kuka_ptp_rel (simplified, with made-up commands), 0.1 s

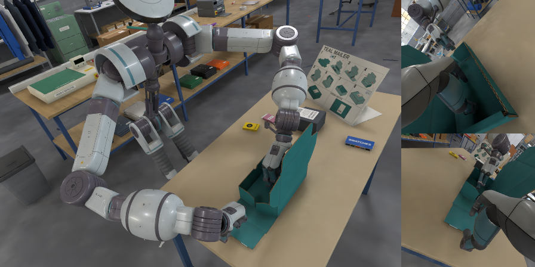R joints 66 52 -49 88 101 -75 -70, 676 -286 833, -1 6 -100, 0 100 6, 27, tips 24 25 134, 25 91 135, 9 54 93. L joints 105 38 -108 100 92 -32 -37, 675 9 823, 18 0 -98, -1 100 0, 46, tips 21 -12 154, 22 -102 155, 9 -54 93. Torso joints 476. Base. Camera 1049 -662 1673, -61 52 -60, 73 67 -17

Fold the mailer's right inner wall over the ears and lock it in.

R: PTP_REL {A1 -0.08, A2 -0.22, A3 -0.57, A4 -0.68, A5 0.24, A6 0.32, A7 -0.77}
R: GRIP(26.9)
L: GRIP(49.1)
L: SET_index({index_x -0.3, index_y -1.4, index_z -0.2})
